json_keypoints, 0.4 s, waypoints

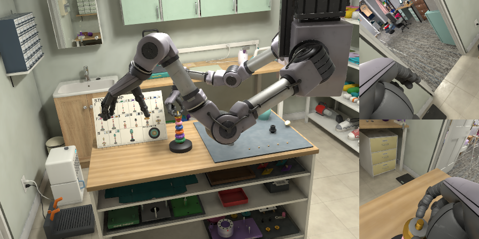R 605 -316 204, -29 23 -93, 69 72 -4, 16, tips 16 22 108, 22 63 110, 5 43 74, -11 40 66, -27 38 59. L 593 424 535, 0 0 -100, -100 0 0, 96, tips 15 12 123, 26 -105 124, 5 -106 125, -16 -106 122, -40 -102 103. Base. Camera 254 1270 901, 19 -89 -41, -98 -18 -8
{"right": {"points": [640.7, -344.0, 315.2, 593.0, -329.5, 204.6, 617.9, -303.4, 203.1], "thumb": [15.6, 22.2, 108.3], "index": [22.4, 63.4, 109.6], "middle": [5.0, 43.2, 73.8], "ring": [-11.3, 40.0, 66.0], "little": [-27.1, 37.7, 59.4]}, "left": {"points": [592.9, 424.3, 655.4, 535.0, 424.4, 535.4, 651.0, 424.4, 535.5], "thumb": [15.0, 12.0, 123.1], "index": [25.9, -105.4, 124.4], "middle": [5.0, -106.2, 125.3], "ring": [-16.1, -106.4, 121.7], "little": [-39.7, -102.0, 103.2]}, "base": [0.0, 0.0, 0.000]}

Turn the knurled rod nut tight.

{"right": {"points": [621.6, -359.5, 313.7, 596.5, -319.5, 203.0, 615.9, -315.0, 202.0], "thumb": [16.5, 32.2, 105.3], "index": [22.3, 54.2, 105.0], "middle": [5.0, 43.2, 70.8], "ring": [-11.3, 40.0, 63.0], "little": [-27.0, 37.7, 57.4]}, "left": {"points": [592.5, 424.5, 654.9, 534.6, 424.5, 534.9, 650.6, 424.6, 535.0]}}
